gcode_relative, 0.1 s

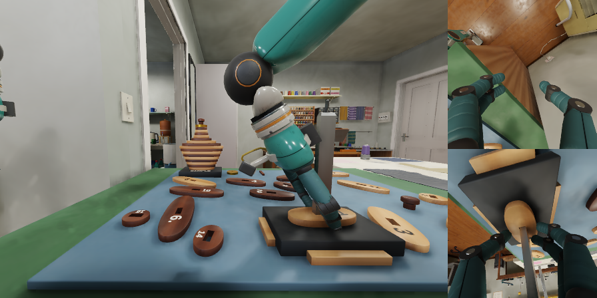R 426 -159 917, 0 -52 -85, 98 -15 9, 36, tips 0 -27 145, 12 30 147, -12 22 145. L 495 483 974, 0 0 -100, 65 76 0, 57, tips 0 37 146, 12 -36 147, -12 -36 147. Base. Head 0 5. Camera 195 0 1033, 100 0 -9, 0 -100 0

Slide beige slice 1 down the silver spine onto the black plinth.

T1 G91 G1 X0.0 Y0.0 Z0.0 A0.0 B0.0 C0.0 S37.7
T1 M100 (thumb) 0.0 -1.8 1.0
T1 M100 (index) 0.0 3.2 0.0
T2 G91 G1 X0.0 Y0.0 Z0.0 A0.0 B0.0 C0.0 S57.2
